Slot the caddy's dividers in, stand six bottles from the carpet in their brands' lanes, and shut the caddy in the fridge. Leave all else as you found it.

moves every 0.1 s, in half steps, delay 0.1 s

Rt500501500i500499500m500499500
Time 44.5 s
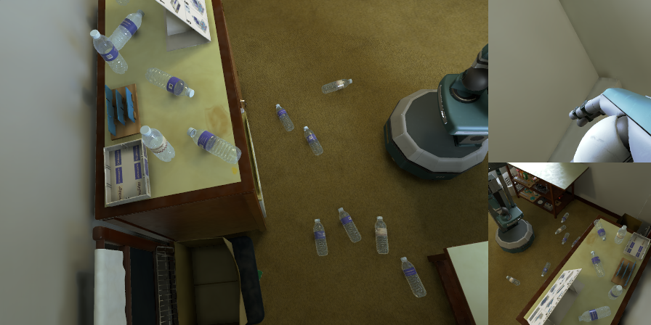C569 R705662392472554421472416453096t515488623i521606624m504606625e736742475

R496500491t500510501i500490501m500489500
R491500475t500509503i500494502m500496501
R481502453t500508501i500494501m500496500
R471506432502500500500t500502501i500499500
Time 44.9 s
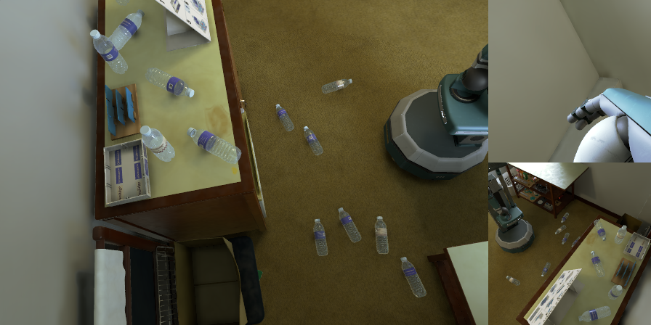C569 R703663386472554421472416453088t515497625i521599626m504601626e735742472

R456516427506504497500t500514501i500490501m500494500
R441532436511508496500t500500499i500498499m500496499
R429550456519514492500t500503500i500498500m500498500
R419564481524520489500t501513500i500491500m500494500
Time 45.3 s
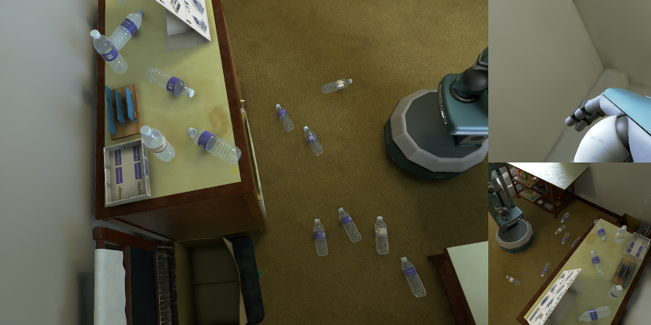C569 R691670373470562428466422447078t515502625i521593626m504596625e730741461

R412572498528522487500t500497499i500502499m500499500
R408576507530524486500t500494499
R407580512530522484500i500507499
R408582517530522484500
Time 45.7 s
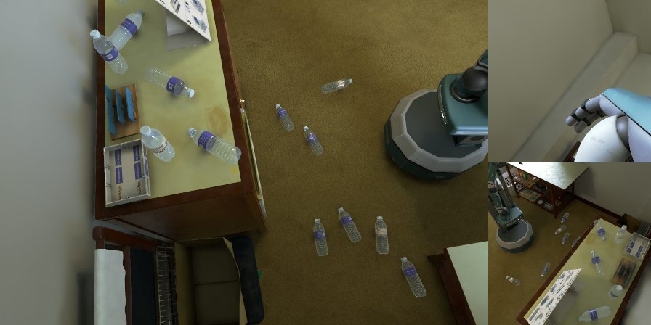C569 R672687373467579448449439440079t515500625i521594625m504595625e727741456

R410582521527522483500m500501500
R411584523523520483500
R416586528520520486500
R419590534516520487500
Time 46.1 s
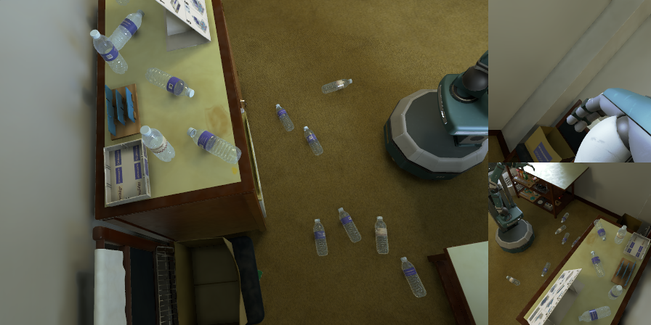C569 R654706378471590467433457439082t515498625i521595625m504595625e725741455

R424592539514518487500
R428594540512518490500
R431596544511518492500
R434596547509518492500
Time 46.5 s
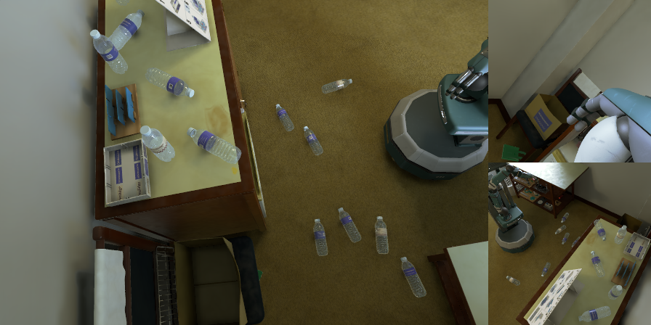C569 R639726386476595479423468446082t515498625i521595625m504595625e728741458

R438596548507518493500
R438598550505516495500
R443596555505516495500
R446598557505516495500
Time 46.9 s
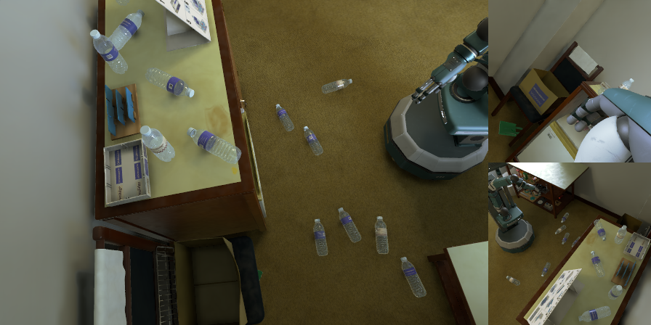C569 R626748396479597485415474455082t515498625i521595625m504595625e731741460

R448598561505516495500
R451598562505516495500
R457598565503516495500
R462598568503518495500
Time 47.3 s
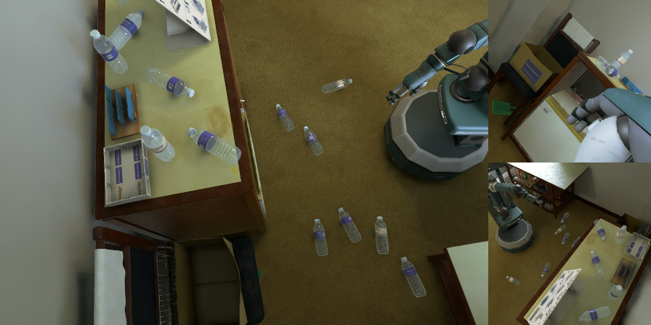C569 R616769408481598491409479464082t515498625i521595625m504595625e731741460

R467596573502518498500
R471596575502518498500
R480596577502516500500
R485596580502516500500
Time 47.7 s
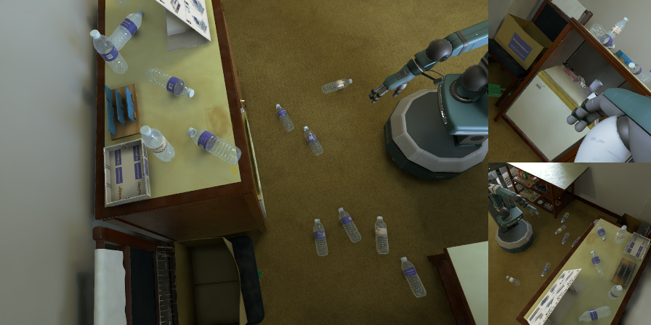C569 R610790423482598494405481476082t515498625i521595625m504595625e731741460

R492592585502518500500
R496592586500518502500
R504592587500520502500
R508590588500520502500
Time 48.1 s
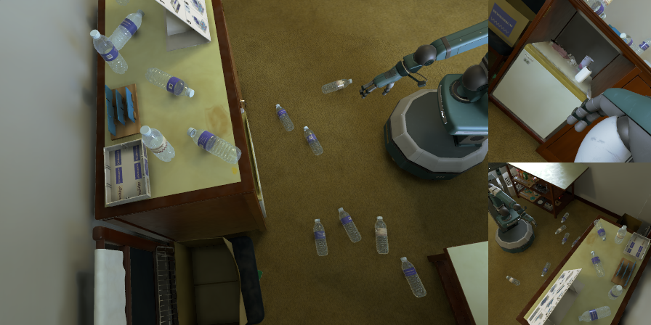C569 R609811441481598496402481490082t515498625i521595625m504595625e731741460

R513588589500520502500
R515588589502520502500
R517586588502520502500
R517588588502520502500
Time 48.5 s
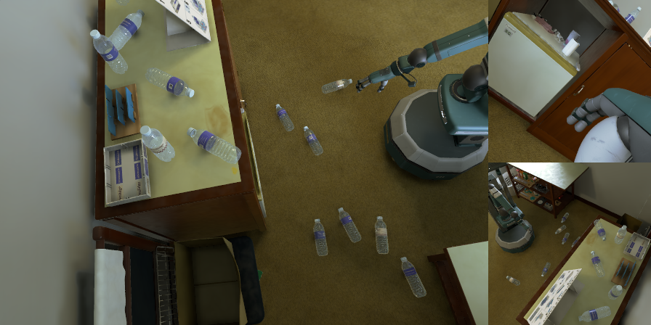C569 R612830459480598499402480504082t515498625i521595625m504595625e728741460

R515590589502520500500
R513590589502520498500
R510590588502520498500
R508592586502520498500
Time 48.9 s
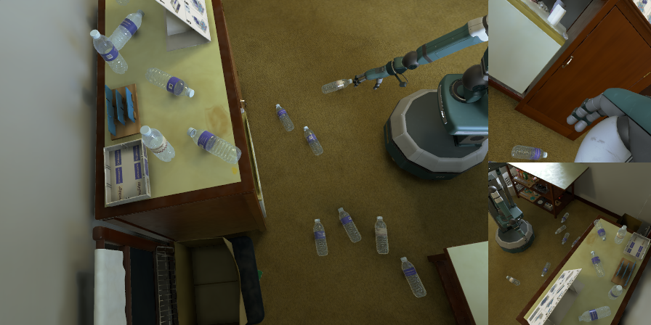C569 R615849477481598503404481519082t515498625i521595625m504595625e715742462

R506594586502520498500
R504594587502520498500
R504594585500518498500
R504594585499518496500
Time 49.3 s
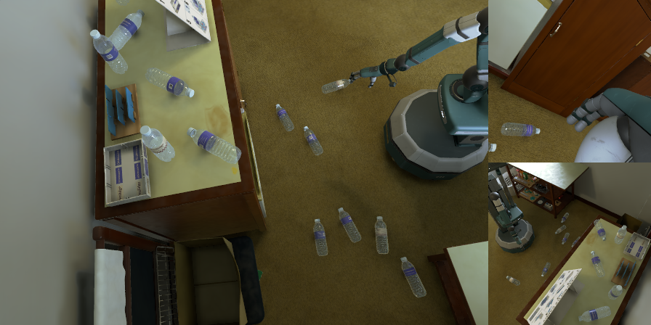C569 R616870494484599505407483532082t515498625i521595625m504595625e696748471

R501590581499516496500
R500582573502514498500
R501564559502510498500
R502544542500508498500
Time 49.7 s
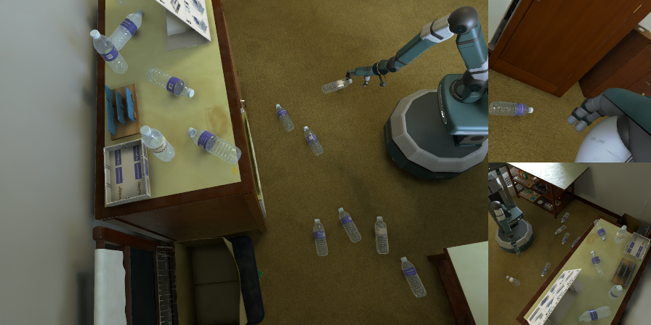C569 R616887509487599506410486542082t515498625i521595625m504595625e682759482

R501524524
hold
R501502504
hold
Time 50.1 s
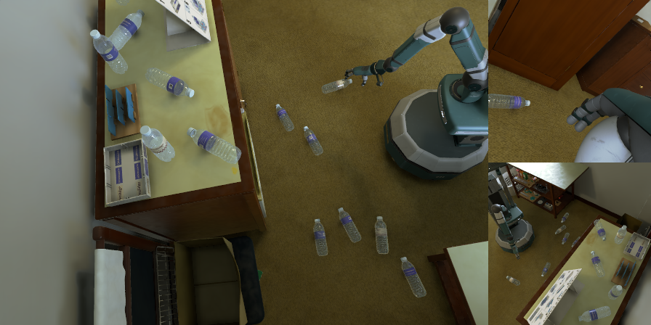C569 R616891512488599506411486544082t515498625i521595625m504595625e680761484

R500500502500500500500
R500502500
R500510500e500510500
R500522500e502522500
R500532500e502534500
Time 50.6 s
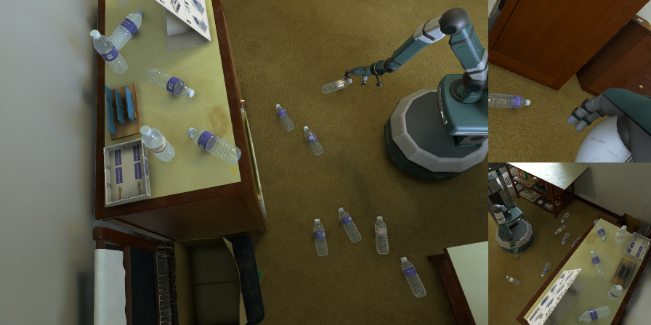C569 R616893512488599506411486544082t515498625i521595625m504595625e680764484

R500540500e498540500
R500550500e493548503
R500550500e494548503
R500544500e498544500
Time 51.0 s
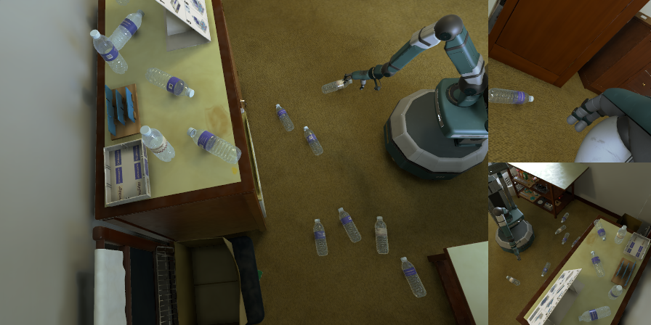C569 R616903512488599506411486544082t515498625i521595625m504595625e679773485

R500540500e500540500
R500540500e500540500
R500538500e502540500
R500540500e502540500
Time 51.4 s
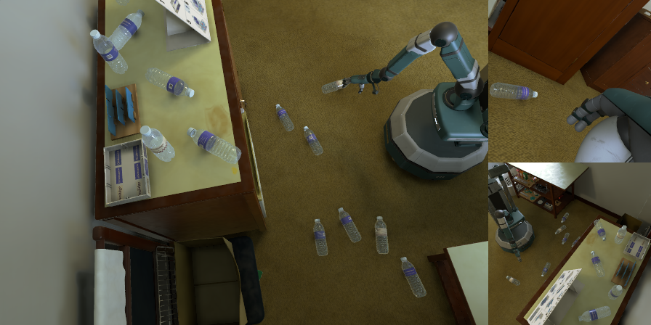C569 R616912512488599506411486544082t515498625i521595625m504595625e679782485

R500542500e500542500
R500544500e498542500
R500538500e500540500
R500538500e500538500
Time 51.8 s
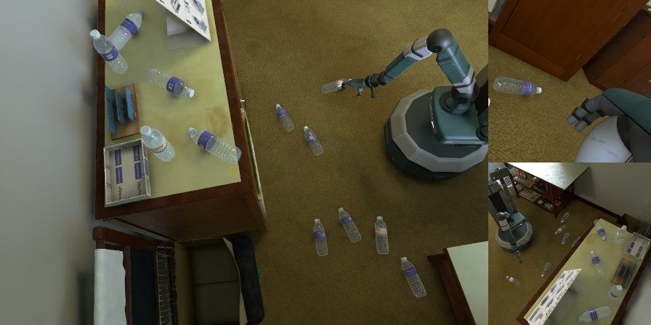C569 R616921512488599506411486544082t515498625i521595625m504595625e679791485

R500536500e502538500
R500540500e500540500
R500542500e500542500
R500542500e500542500
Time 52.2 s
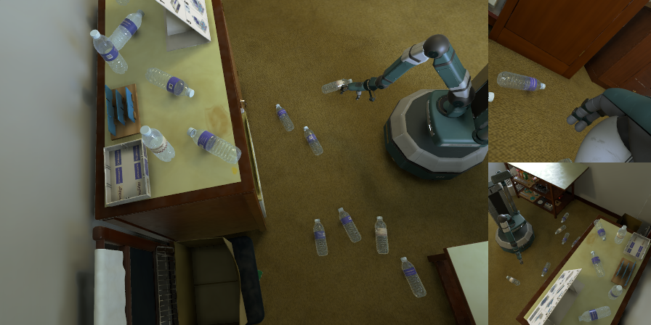C569 R616930512488599506411486544082t515498625i521595625m504595625e679800485

R500540500e502540500
R500538500e502540500
R500534500e506536497
R500524500e509528496
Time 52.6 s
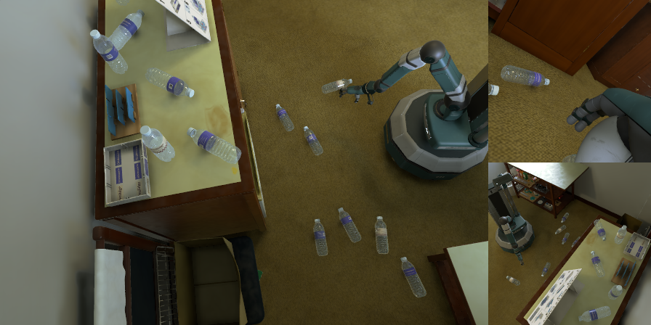C569 R616938512488599506411486544082t515498625i521595625m504595625e679809484

R500512500e506516497
hold
hold
hold
hold
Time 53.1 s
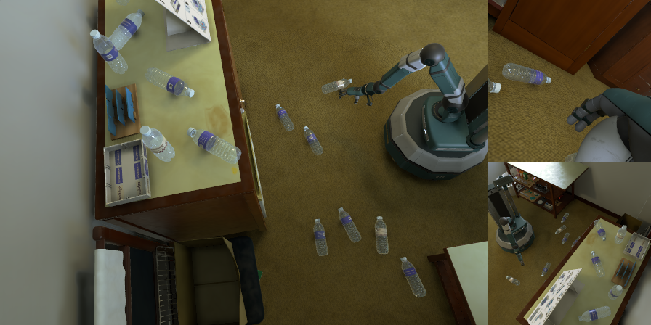C569 R616940512488599506411486544082t515498625i521595625m504595625e680810484

R507504505494506499500
R516506507487516498500
R525510514477528496500
R536514518469540496500
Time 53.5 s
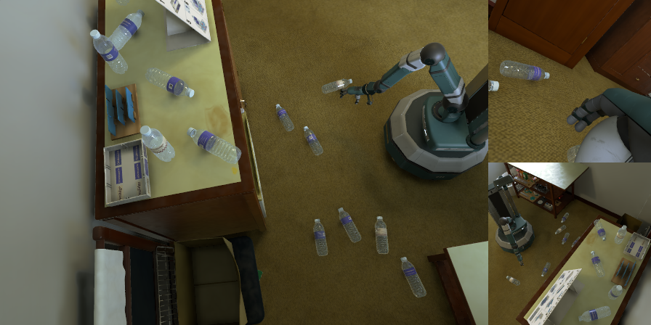C569 R619941513489599497417492555082t515498625i521595625m504595625e681810485

R543518522462548495500
R548518526462554493500
R552520525462556493500
R552520525464558495500
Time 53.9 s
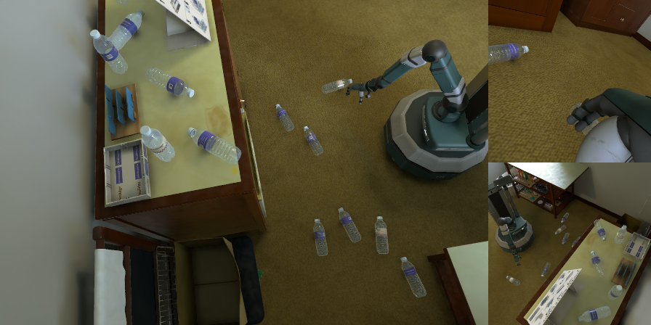C569 R629945516487596474445515582082t515498625i521595625m504595625e683810490

R552520525466560492500
R552520525468560492500
R553520525470560491500
R553520525470562491500
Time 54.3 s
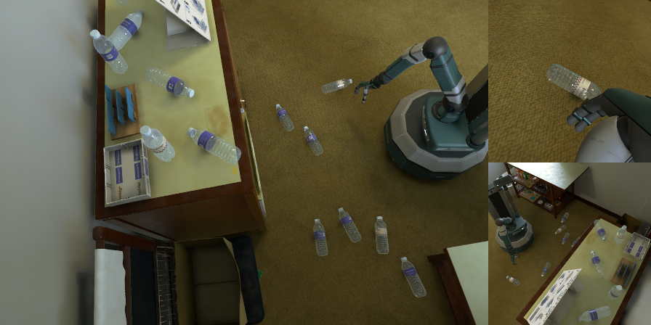C569 R639949520476588458487539591082t515498625i521595625m504595625e686811495

R553520523471562489500
R555520520473562489500
R555518520475564488500
R553518521477564488500
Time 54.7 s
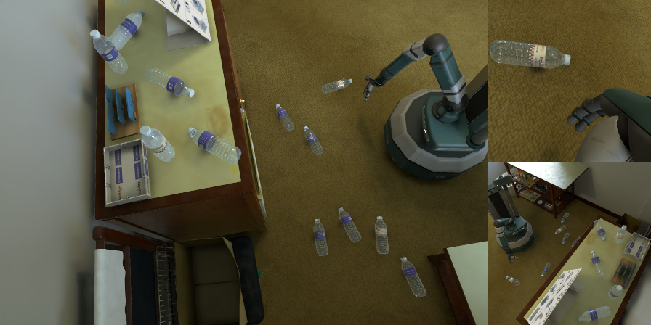C569 R650953524462581456532556576082t515498625i521595625m504595625e688813500

R552518519479562486500
R550518517479562484500
R550518515481564483500
R550518515483564483500
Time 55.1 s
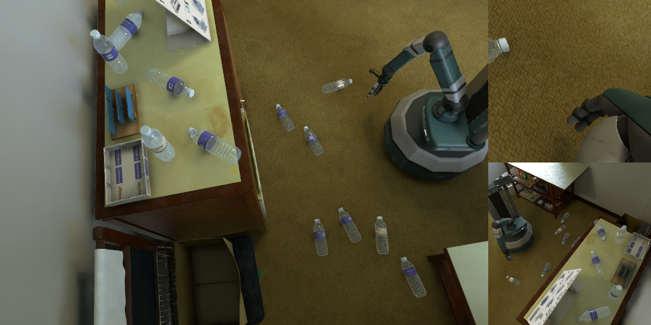C569 R661957529452580465568560542082t515498625i521595625m504595625e690816506

R547518513482564481500
R545518514484562479500
R541518511486558478500
R534514510488550480500
